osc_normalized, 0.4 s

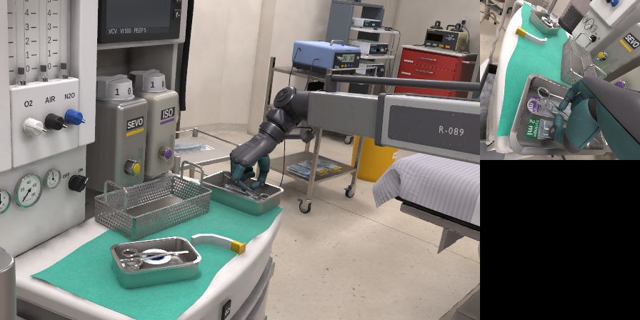R 472 -493 27, 0 0 -100, 84 54 0, 0, tips 18 35 104, 19 59 105, 7 33 77, -8 29 70, -17 31 62. Camera 563 635 463, -6 -95 -30, -99 2 11

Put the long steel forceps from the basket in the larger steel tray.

[-0.002, -0.002, -0.041, 0.000, 0.000, 0.000, 1.00, 0.000, 0.000, 0.000, 0.000, 0.000, 0.000, 0.000, 0.000, 0.000, 0.000, 0.000, 0.000, 0.000, 0.000, 0.000]
